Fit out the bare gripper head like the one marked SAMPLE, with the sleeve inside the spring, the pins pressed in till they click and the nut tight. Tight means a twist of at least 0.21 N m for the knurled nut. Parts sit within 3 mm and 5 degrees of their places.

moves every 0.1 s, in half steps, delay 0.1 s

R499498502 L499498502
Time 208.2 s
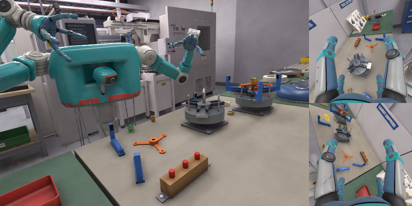C515 R434487404587547488479515403126t500427623i572500623m500572623r428500623e348518388 L542502480467537413409464519126t500573623i573500623m500427623r427500623e542544559

B499500505
B498500516
B496500533
R501496503 B493501549
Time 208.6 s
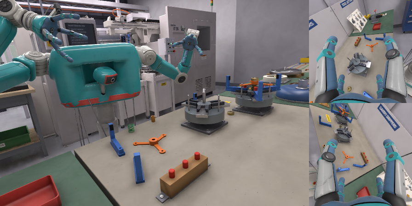C515 R436487404588547491482515403126t500427623i572500623m500572623r428500623e349518387 L542502484469537412408464517126t500573623i573500623m500427623r427500623e541544561

L500498504 B492502559
R502498501 B491503567
B491504572
B491505573
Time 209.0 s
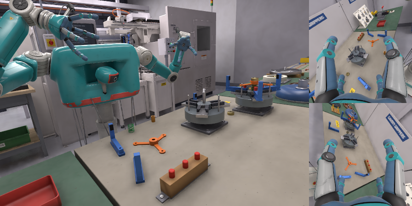C515 R449487411588547505498515401126t500427623i572500623m500572623r428500623e365518380 L540502507484537409407464502126t500573623i573500623m500427623r427500623e527544581

B492506568
B493508559
B495509545
B496510528
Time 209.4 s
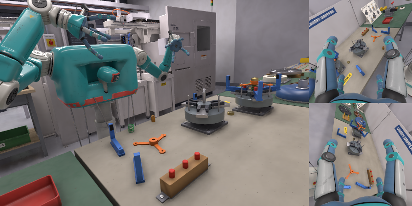C515 R461487419586547520514515402126t500427623i572500623m500572623r428500623e384518374 L535502529499537407408464486126t500573623i573500623m500427623r427500623e509544601

L501498498
R496498500 L499496497
R495496502 L497496501
hold
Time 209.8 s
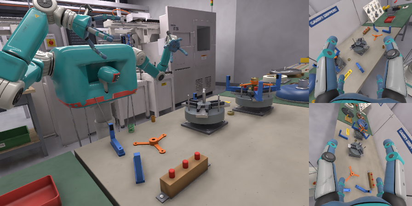C515 R463487420585547523518515403126t500427623i572500623m500572623r428500623e389518373 L534501532502537407408464483126t500573623i573500623m500427623r427500623e503544605

hold
hold
L504506491504500502500t500492500i491500500m500509500r509500500 B500500500
L509516480509502504500t500488500i488500500m500512500r512500500
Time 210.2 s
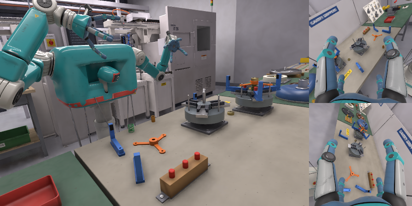C515 R462487421585547523518515403126t500427623i572500623m500572623r428500623e389518373 L533502533502537407408464483126t500573623i573500623m500427623r427500623e503544605

L519532458516504507500t500489500i489500500m500511500r511500500
L526550437525506512500t500491499i490500499m500510499r510500499
L528560429533504510500t500494500i489500500m500511500r511500500
L526564428536504508500t500495500i489500500m500511500r511500500
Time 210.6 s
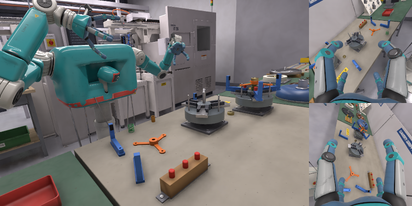C515 R462487421585547523518515403126t500427623i572500623m500572623r428500623e389518373 L537509524497548413410461481106t500560623i560500623m500440623r441500623e508539605

L521566435535502505500t500495500i488500500m500512500r512500500
L519566440537500501500t500494500i488500500m500512500r512500500e552426488
L516562450538500498500t500492500i488500500m500512500r512500500
L515560458537498495500t500491500i488500500m500512500r512500500
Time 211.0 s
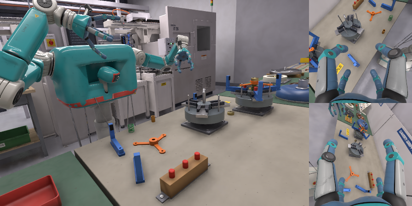C515 R462487421585547523518515403126t500427623i572500623m500572623r428500623e389518373 L542525509493570429411463472085t500553623i546500623m500454623r454500623e520525603

L515558467536496492500t500491500i488500500m500512500r512500500
L515556476535496490500t500492500i489500500m500511500r511500500
L516550485532496488500t500488500i495500500m500505500r505500500
L514544489529496489500t500488500i496500500m500504500r504500500
